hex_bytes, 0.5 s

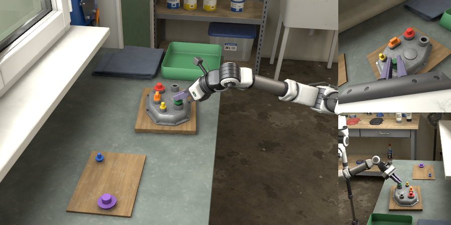R 38 716 1192, -71 59 39, 48 0 88, 13. Base. Camera 821, 0 55 84, 100 -1 0

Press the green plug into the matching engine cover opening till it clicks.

6DA8018E480778480FFFF800800800
